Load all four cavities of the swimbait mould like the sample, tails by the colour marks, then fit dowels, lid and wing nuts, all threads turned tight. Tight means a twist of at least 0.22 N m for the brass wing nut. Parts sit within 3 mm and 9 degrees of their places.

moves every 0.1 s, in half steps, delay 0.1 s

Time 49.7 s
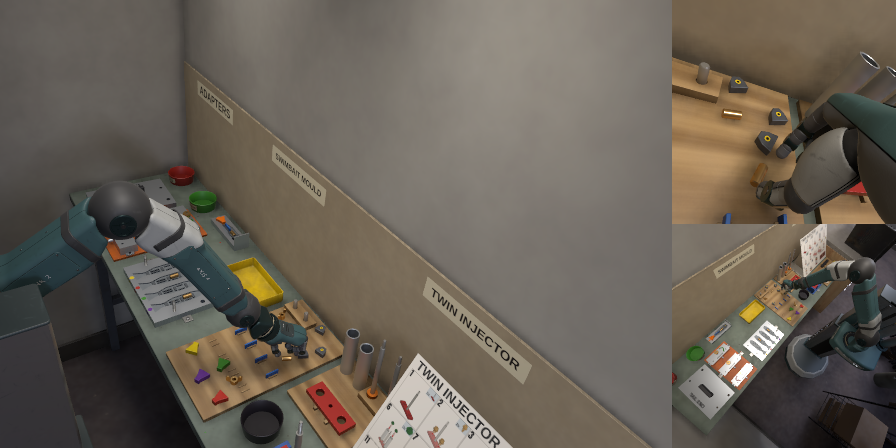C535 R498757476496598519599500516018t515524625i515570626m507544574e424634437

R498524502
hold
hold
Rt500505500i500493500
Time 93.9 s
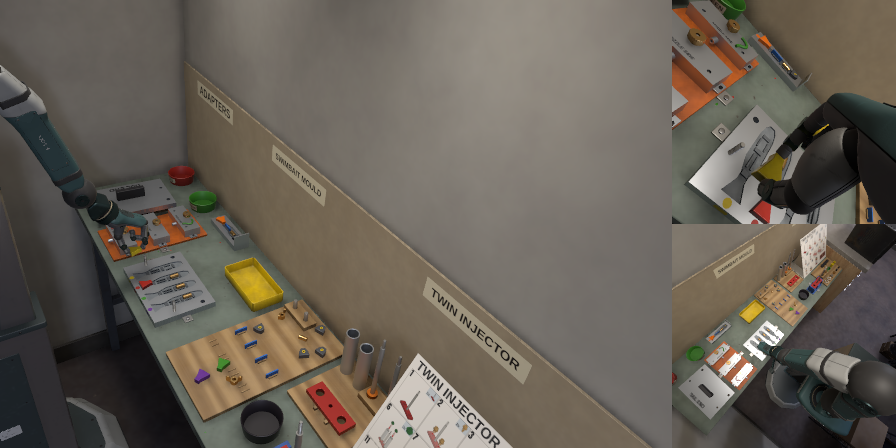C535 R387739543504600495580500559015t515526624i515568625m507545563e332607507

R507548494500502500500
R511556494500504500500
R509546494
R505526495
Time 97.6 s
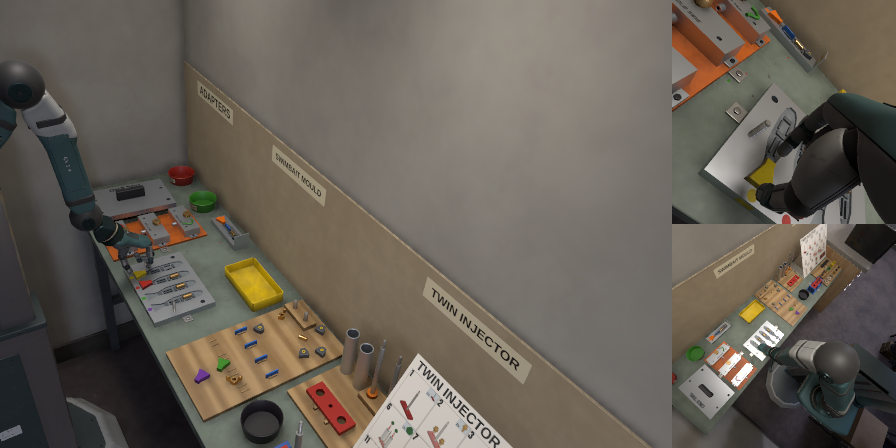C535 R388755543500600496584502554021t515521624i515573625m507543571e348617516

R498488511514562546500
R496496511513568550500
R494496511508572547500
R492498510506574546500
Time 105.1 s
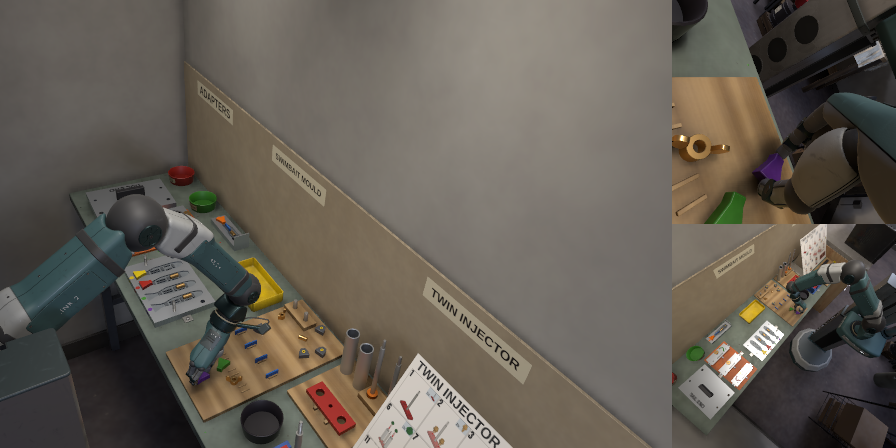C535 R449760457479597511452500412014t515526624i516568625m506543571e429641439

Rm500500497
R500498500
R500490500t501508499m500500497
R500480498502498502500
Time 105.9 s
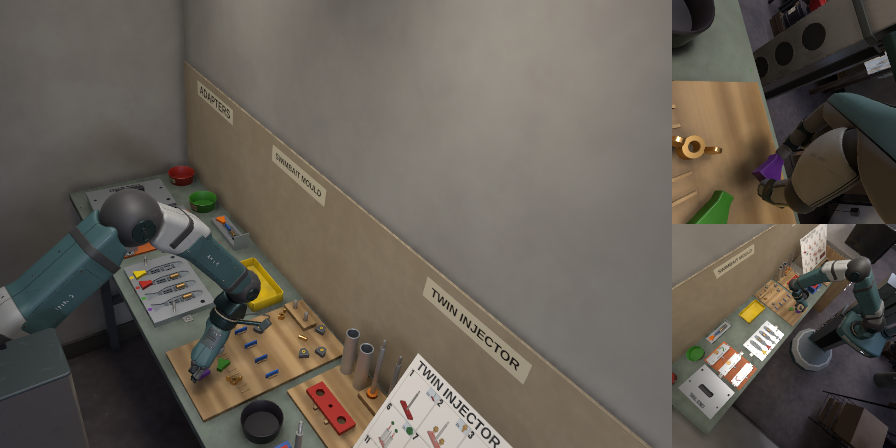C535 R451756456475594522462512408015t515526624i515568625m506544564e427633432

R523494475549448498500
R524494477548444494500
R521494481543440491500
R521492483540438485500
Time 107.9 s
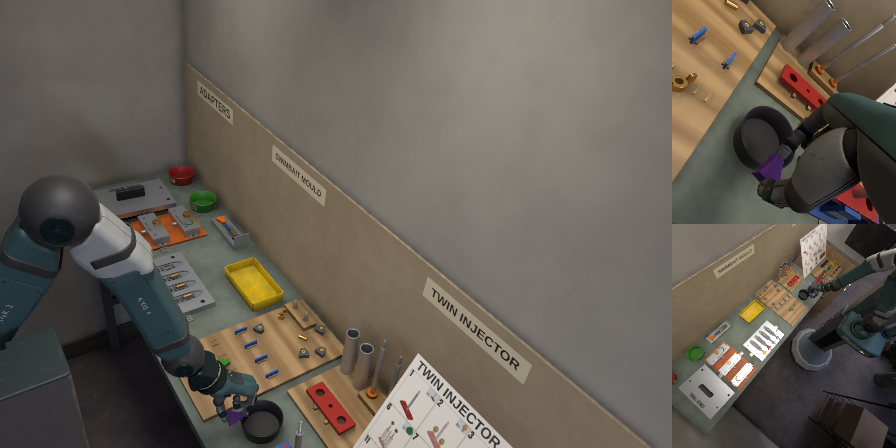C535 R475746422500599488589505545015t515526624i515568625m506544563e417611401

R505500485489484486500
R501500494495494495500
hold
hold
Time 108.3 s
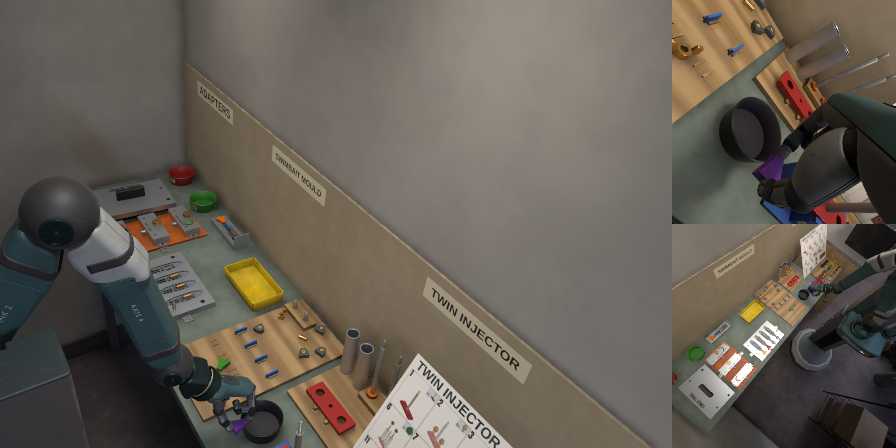C535 R477746418515597480582499557015t515526624i515568625m506544563e418612400

hold
B505500500
B513500500
B522500500
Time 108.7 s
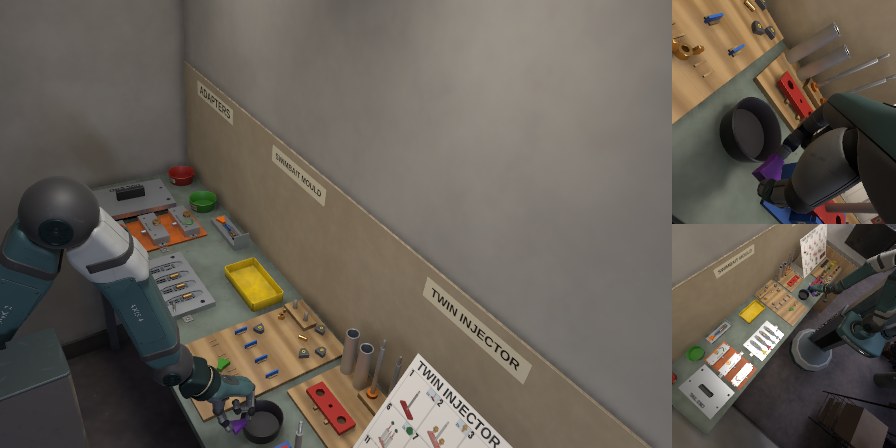C535 R476746420515597480582499557015t515526624i515568625m506544563e416612402

B531500500
B539500500
B547500500
B553500500
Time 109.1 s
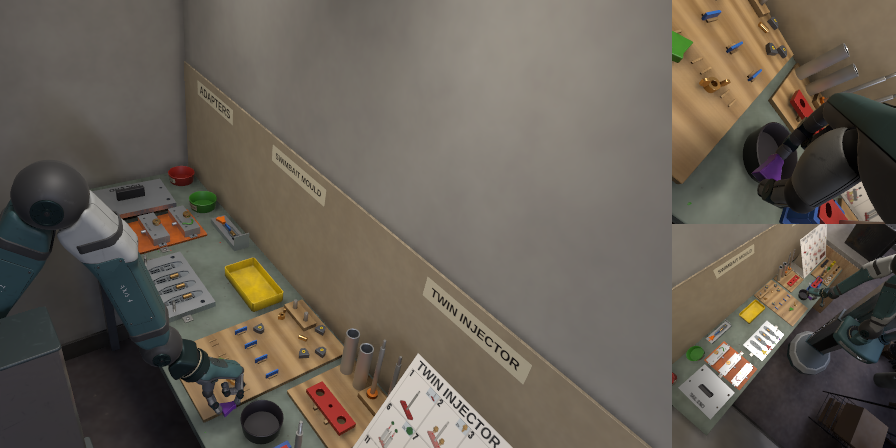C535 R467746433515597480582499557015t515526624i515568625m506544563e407612415

B560500500
B565500500
B569500500
B571500501
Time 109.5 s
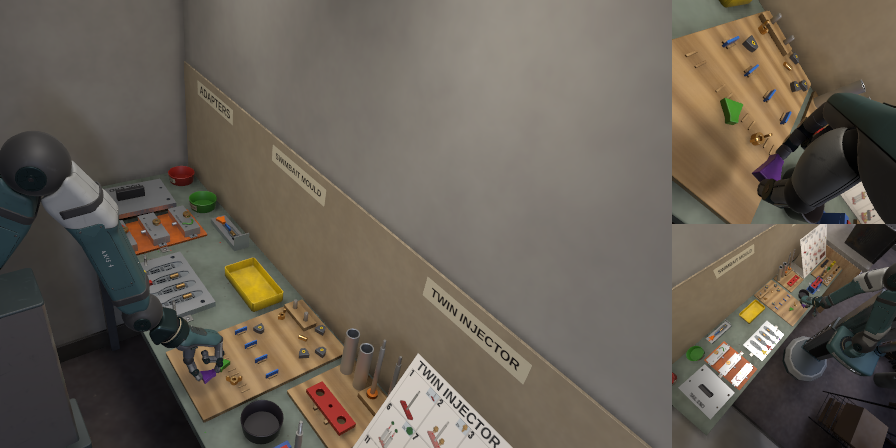C535 R453746451515597480582499557015t515526624i515568625m506544563e396612431

B571500501
B571500500
B571500500
B569500500
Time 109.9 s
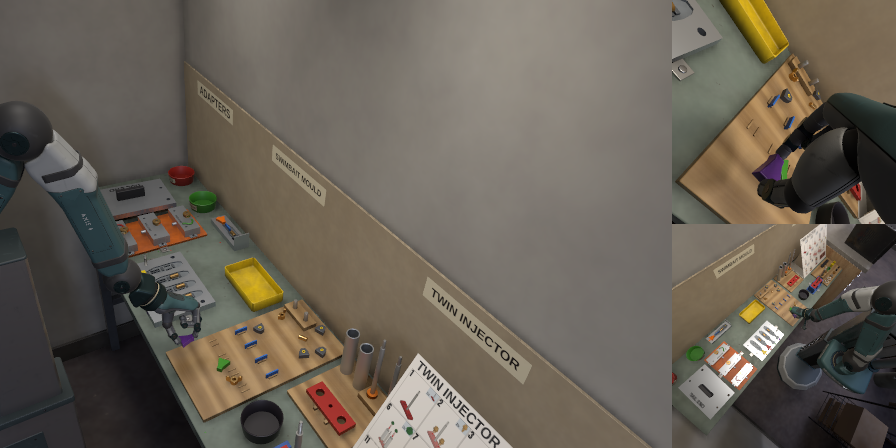C535 R433746479515597480582499557015t515526624i515568625m506544563e374612461

B565500500
R502500500 B561500500
B555500500
B548500500
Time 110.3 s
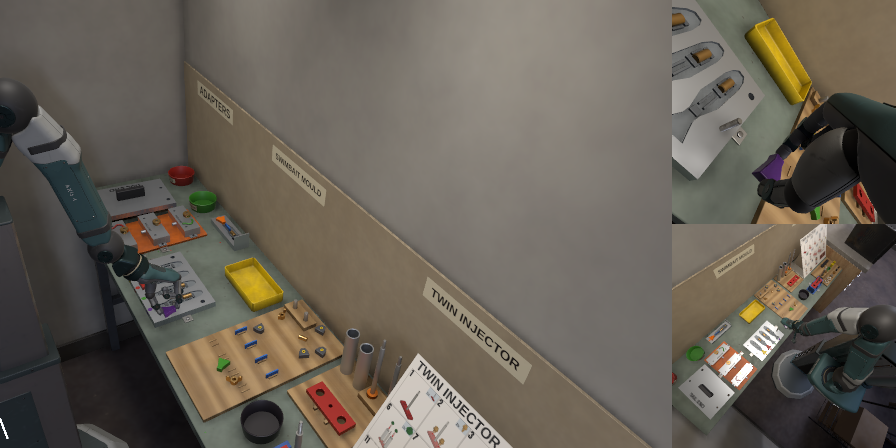C535 R420746498515597480582499557015t515526624i515568625m506544563e363612478

B540500500
Rt500509498i501492498m500501499 B532500500
B524500500
B514500500
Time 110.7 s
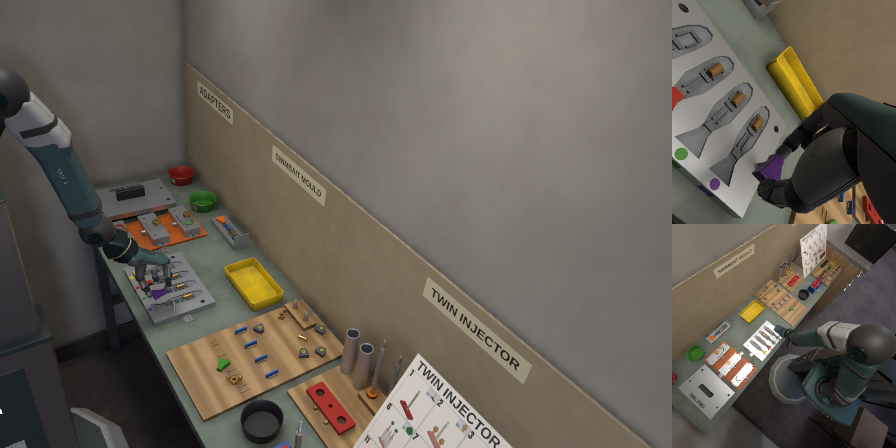C535 R411746511515597480582499557015t515526624i515568625m506545563e352612492

hold
hold
hold
hold
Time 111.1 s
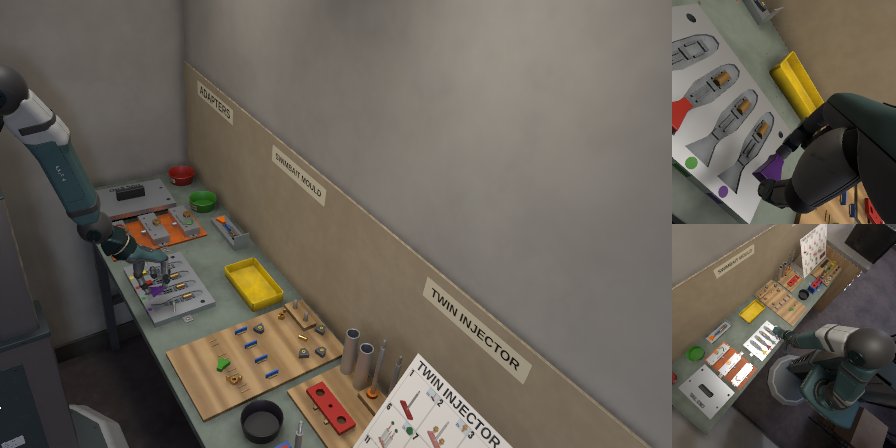C535 R409746513515597480582499557015t515526624i515568625m506545562e350612495

hold
hold
R500518500
R500536502
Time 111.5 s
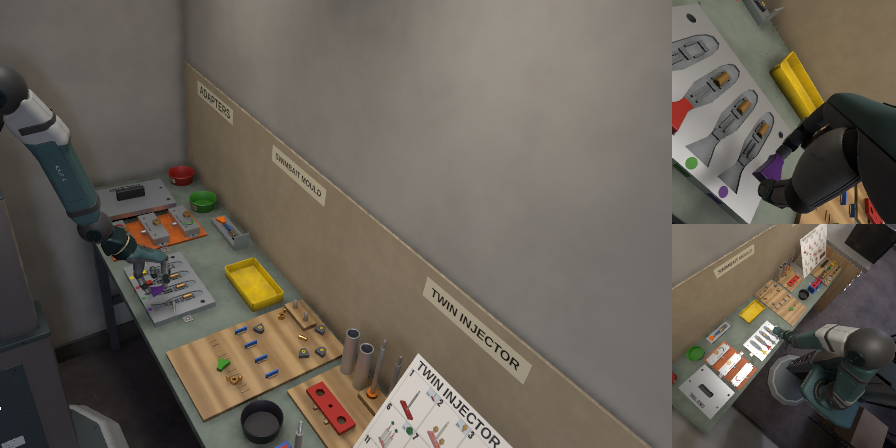C535 R409747513515597480582499557015t515526624i515568625m506545562e351612496

R500546502502502500500
R500546502
R498540500
R498528500
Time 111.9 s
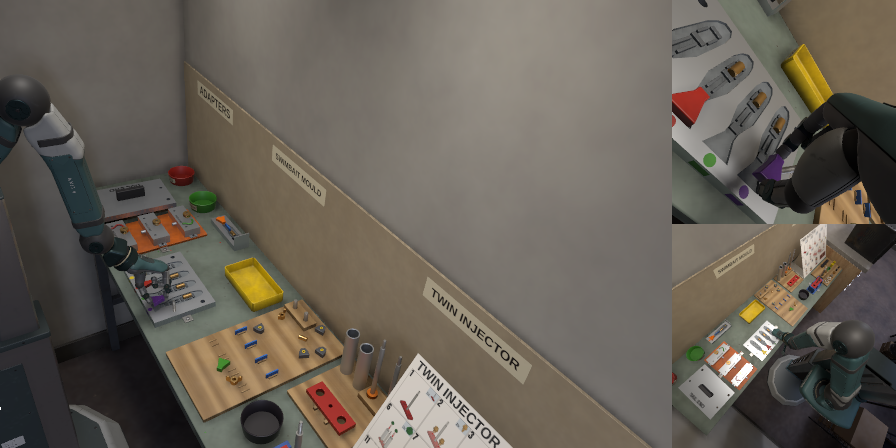C535 R409755513515597480582499557015t515526624i515568625m506545562e358617498

R500514500
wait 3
R500500502
R500502502
R500504502
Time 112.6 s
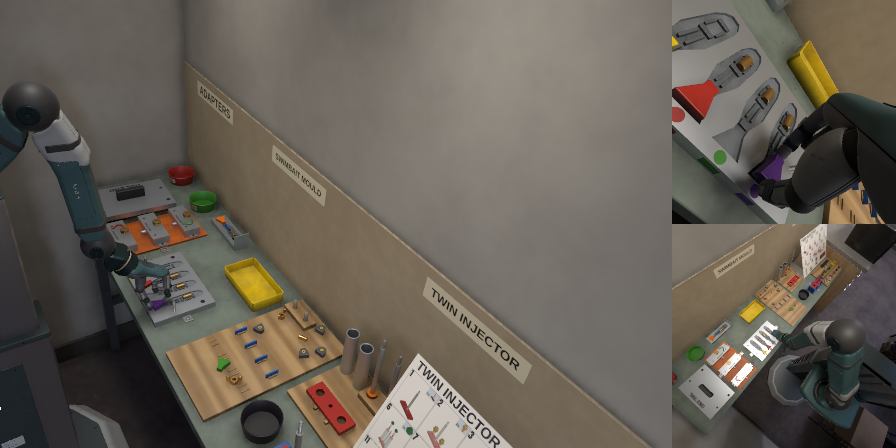C535 R409758513515597481582498557015t515526624i515568625m506545562e362621499

R500504500
R500506500
R498506500
hold
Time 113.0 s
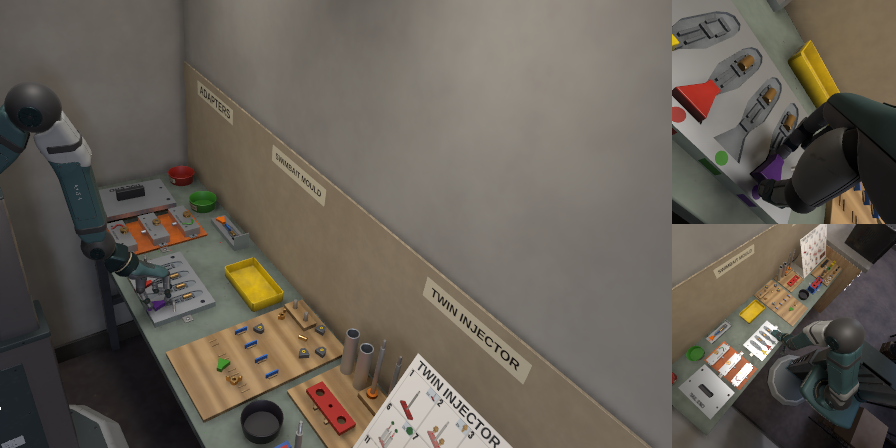C535 R410759514515597481582498557015t515526624i515568625m506545562e363622499

hold
R500500500
hold
Rt501507499i501494499
Rt500502500i500498500
Rt500499500i500501500
Rt500497500i500503500
Rt500496500i500503500
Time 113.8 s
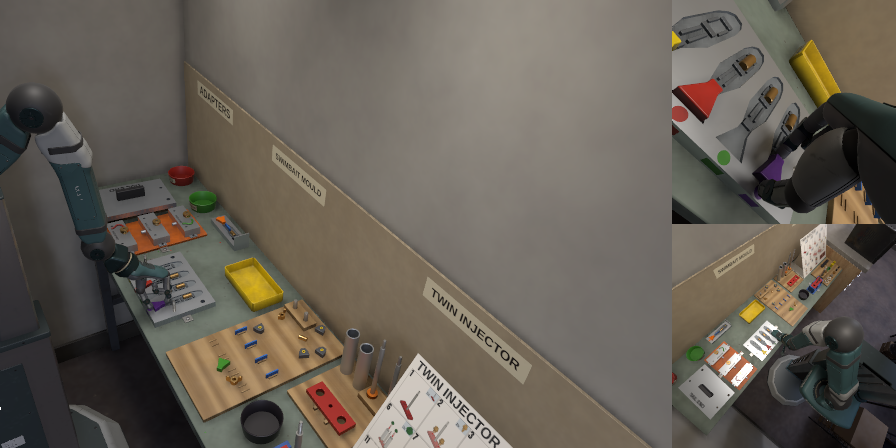C535 R409760514515597481582498557017t514525624i515569625m506545562e363622499

hold
hold
hold
hold
R500490500
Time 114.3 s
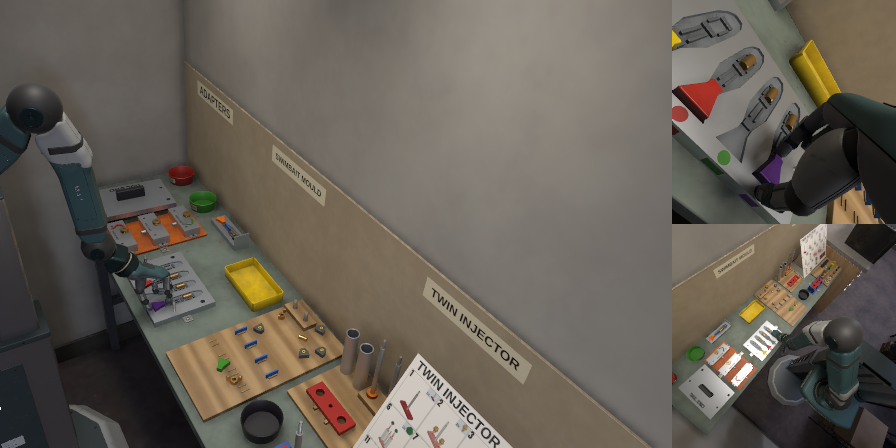C535 R409760514515597481582499557021t514522624i515572625m506545562e363622499

R500482500502502502500t501501500i500499500m500498512
R498476498511514502500t501506499i500495499m500498511
R495476497523530503500t501510498i501491498m500500505
R491482496538548504500t500502500i500498500m500501503
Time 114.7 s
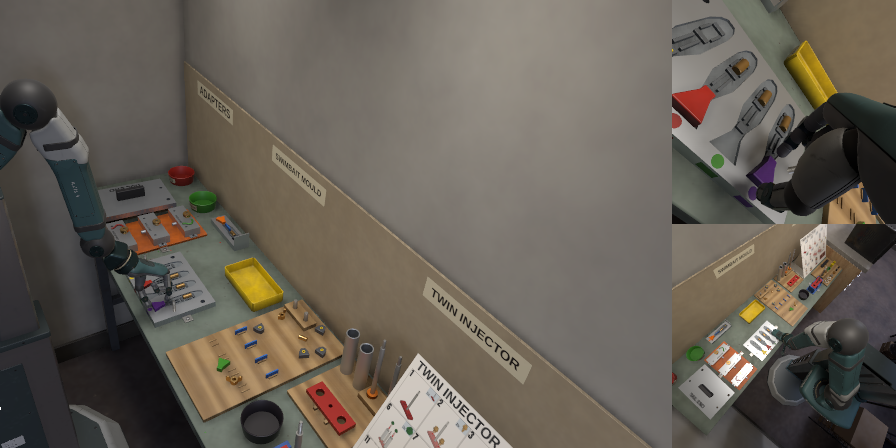C535 R409756514514598483585497553018t515524624i515570625m506543571e361619498

R493486497548558504500t500497501i500503501
R522490508550558506500i499504501
R557494518546550504500
R590496530537538502500
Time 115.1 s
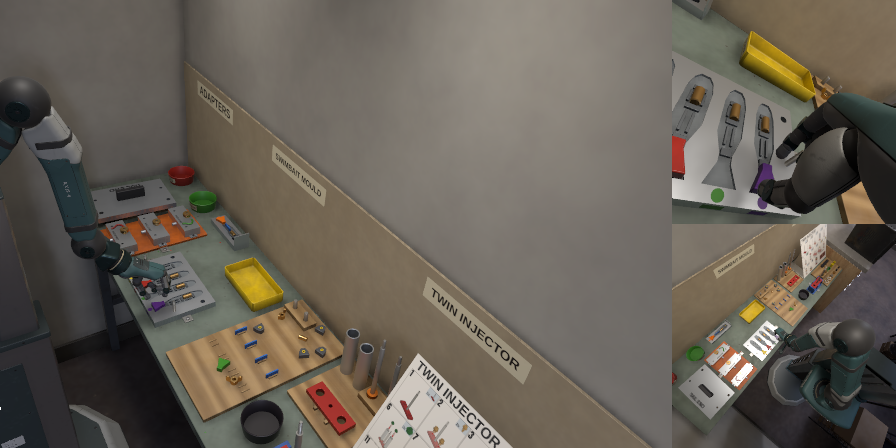C535 R409753515509599511598489516016t515525624i515570625m506544574e360618497

R608496536529528502500
R615496539523522503500
R617496538523522501500
R617496538523522501500
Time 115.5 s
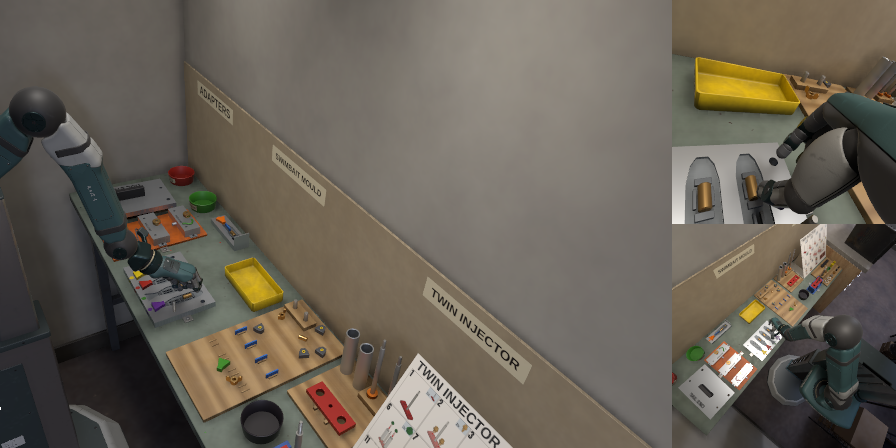C535 R431752523511595531599491490017t515524624i515570625m506544574e366624498

R613496539523522501500
R611496540523520501500
R604498535523518501500
R586498529518516500500
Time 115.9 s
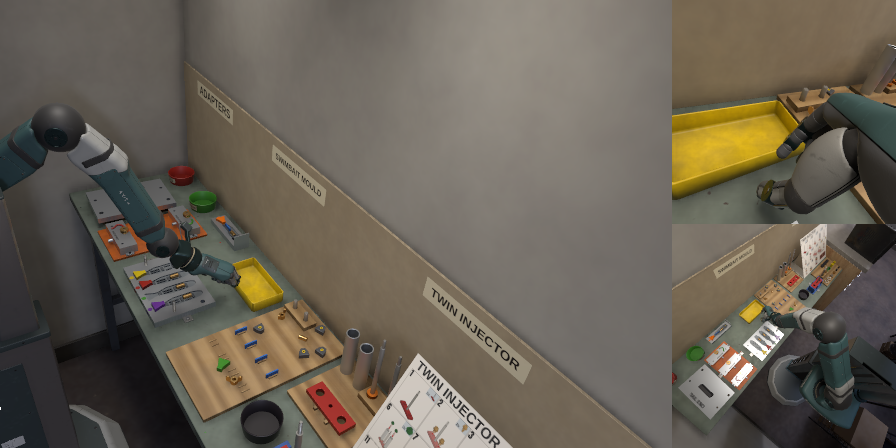C535 R458751533516587546596497472017t515524624i515570625m506544574e375635501

R564498521514512499500
R533498511
R511500502502502500500
hold
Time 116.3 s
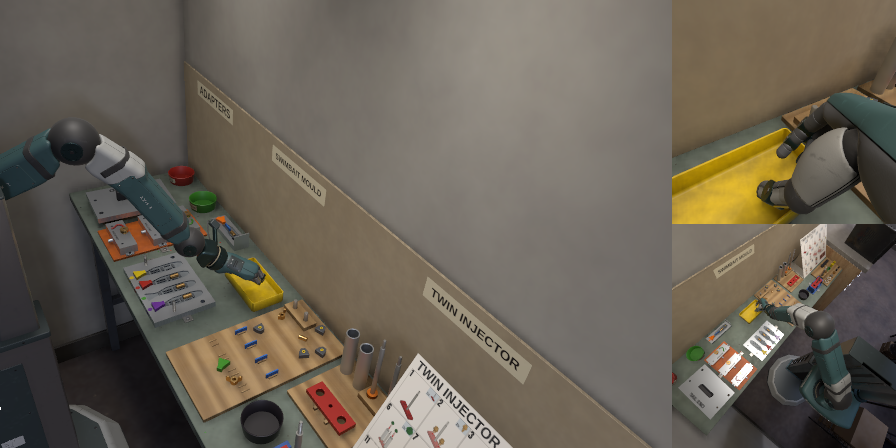C535 R469751537519584552594500465017t515524624i515570625m506544574e378640502

R500500498
B499500500
B493500500
B482500500
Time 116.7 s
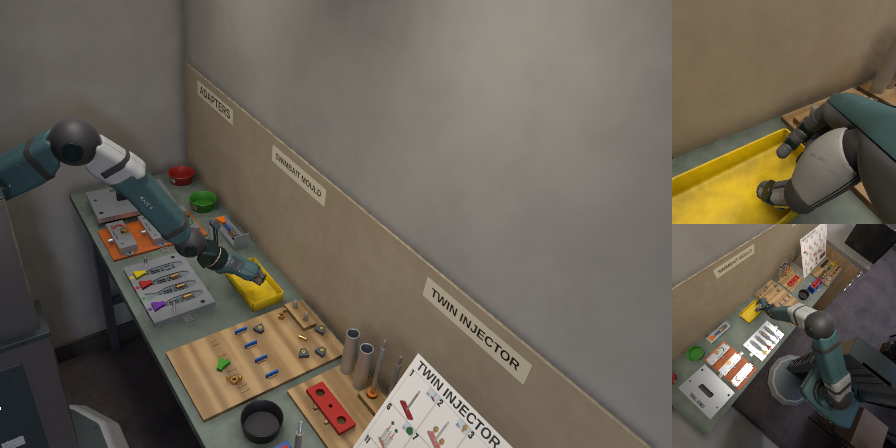C535 R469751536519583551594500465017t515524624i515570625m506544574e379640501

B468500500
B455500500
B446500500
B440500500
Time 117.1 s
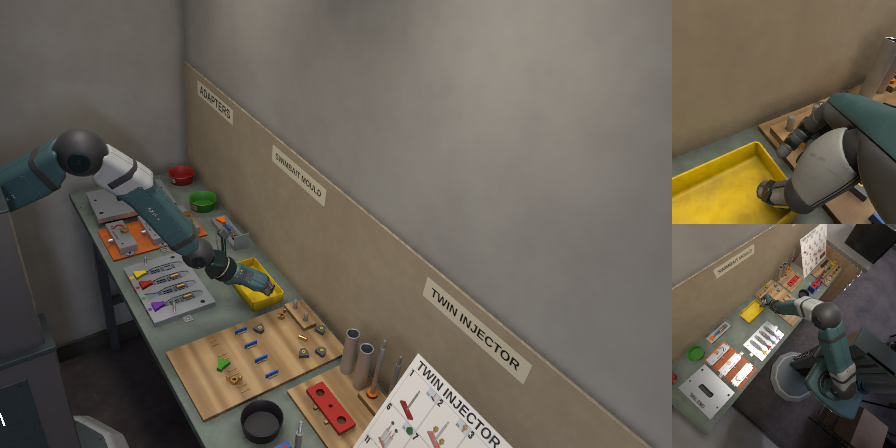C535 R478751524520583551594500465017t515524624i515570625m506544574e386640492

B436500500
B435500500
B438500500
B445500500
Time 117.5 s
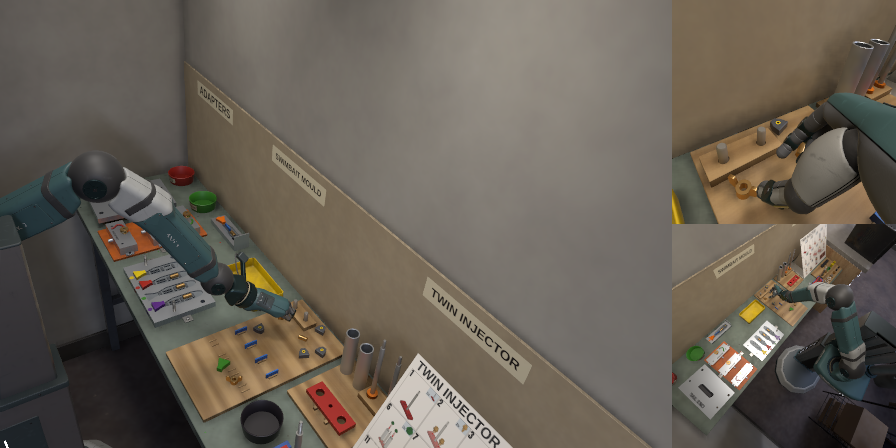C535 R495751500519583552594500465017t515524624i515570625m506544574e405640466

B453500500
B464500500
B477500500
B490500500
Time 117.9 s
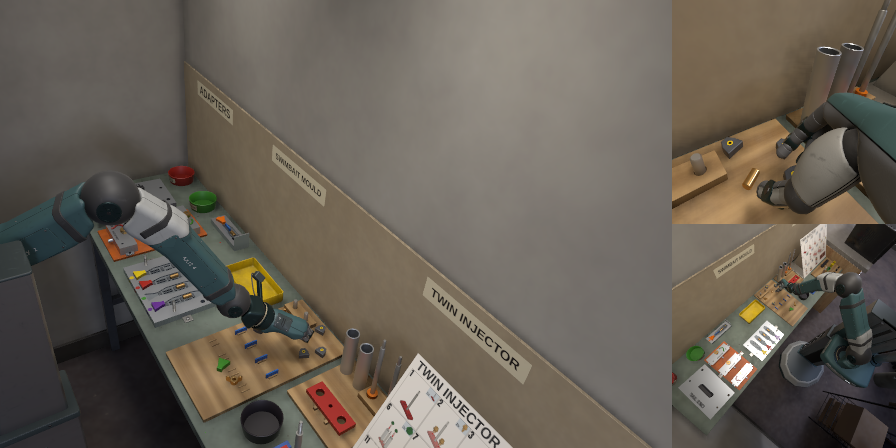C535 R504751487519583552594500465017t515524624i515570625m506544574e413640454

hold
hold
hold
hold
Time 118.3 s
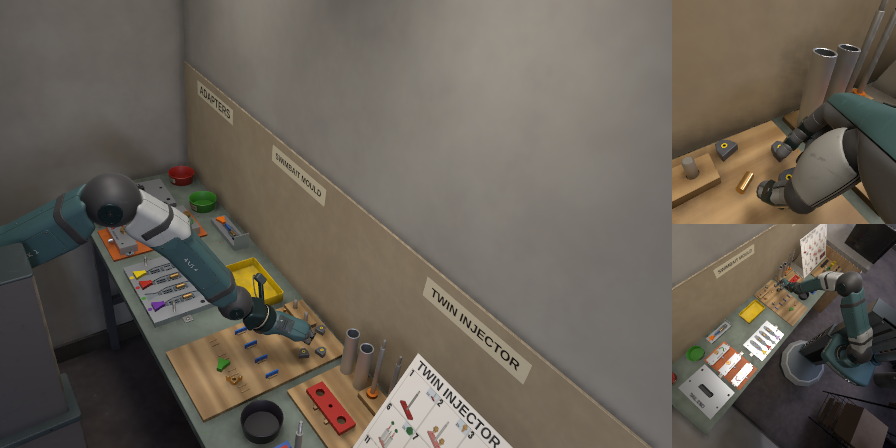C535 R505751487519583552594500465017t515524624i515570625m506544574e414640452

hold
hold
R503512514505502497500
R506524527511504496500
R508534535513506495500
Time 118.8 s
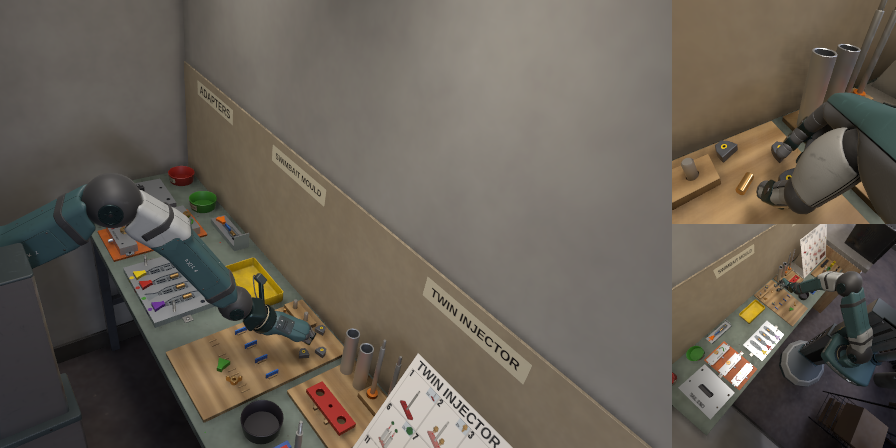C535 R505752487520583553593500464017t515524624i515570625m506544574e415641453

R507538531513506495500
R504534520509504496500
R502530510
R501516504
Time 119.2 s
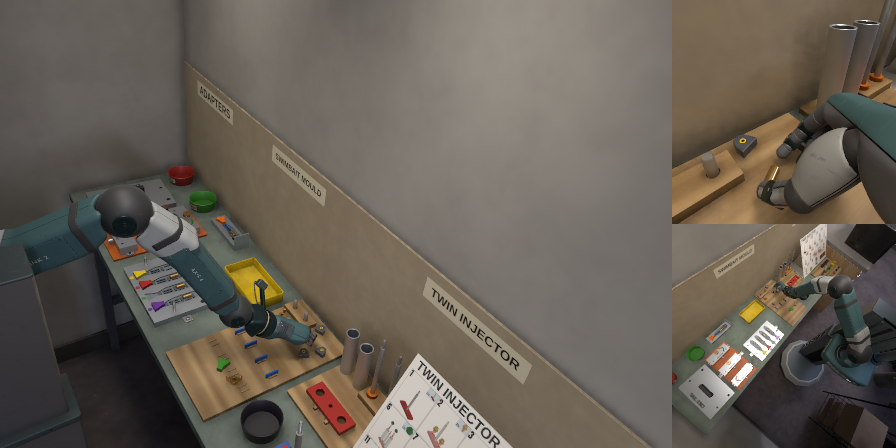C535 R507760494525577559592500461017t515524624i515570625m506544574e419650456

hold
hold
R500500498t500506500i500495500
R500500498500500500500
R500500500t500506500i500495500
